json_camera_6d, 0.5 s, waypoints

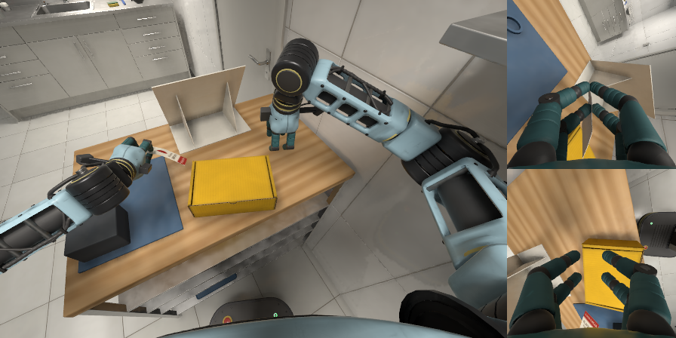R 66 -82 533, -2 41 91, 11 91 -40, 29, tips 19 -23 131, 19 23 131, -19 23 131, -19 -23 131. L -308 -51 540, -18 -40 90, 28 -90 -34, 0, tips 19 4 131, 19 -9 131, -19 -6 131, -19 7 131. Base. Head -6 52. Camera 1482, 0 -61 -79
{"right": {"position": [0.066, -0.082, 0.533], "rotation": [0.994, -0.087, 0.063, 0.105, 0.909, -0.403], "gripper": 0.029, "thumb": [0.019, -0.023, 0.131], "index": [0.019, 0.023, 0.131], "middle": [-0.019, 0.023, 0.131], "ring": [-0.019, -0.023, 0.131]}, "left": {"position": [-0.308, -0.051, 0.540], "rotation": [-0.944, -0.189, -0.270, 0.278, -0.898, -0.342], "gripper": 0.000, "thumb": [0.019, 0.004, 0.131], "index": [0.019, -0.009, 0.131], "middle": [-0.019, -0.006, 0.131], "ring": [-0.019, 0.007, 0.131]}, "base": [0.000, 0.000, 0.000], "head": [-0.106, 0.907]}

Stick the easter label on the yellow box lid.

{"right": {"position": [0.006, -0.069, 0.537], "rotation": [0.993, -0.088, 0.075, 0.111, 0.912, -0.396], "gripper": 0.030, "thumb": [0.019, -0.023, 0.131], "index": [0.019, 0.023, 0.131], "middle": [-0.019, 0.023, 0.131], "ring": [-0.019, -0.023, 0.131]}, "left": {"position": [-0.100, -0.012, 0.509], "rotation": [-0.944, -0.191, -0.271, 0.281, -0.895, -0.347], "gripper": 0.000, "thumb": [0.019, 0.002, 0.130], "index": [0.019, -0.006, 0.130], "middle": [-0.019, -0.002, 0.129], "ring": [-0.019, 0.001, 0.129]}, "base": [0.000, 0.000, 0.000], "head": [-0.107, 0.906]}
